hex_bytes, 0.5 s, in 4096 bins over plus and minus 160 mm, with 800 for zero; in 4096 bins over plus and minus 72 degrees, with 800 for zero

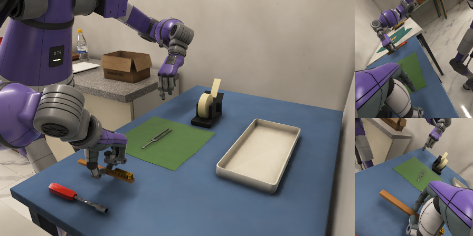R -157 368 504, 0 100 0, 45 0 89, 2, tips 18 33 107, 19 57 109, 6 44 63, -10 43 56. L -38 324 921, 0 100 0, 38 0 92, 24, tips 15 -19 124, 15 -74 125, 6 -44 74, -10 -40 66. Base. Camera 396, 0 42 91, 100 0 0

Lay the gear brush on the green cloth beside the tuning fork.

7FF8EA6E18008008DAFFF800800800800800800800800800800800800800800800800800800BF3800800800800800800800800800800800800800800800
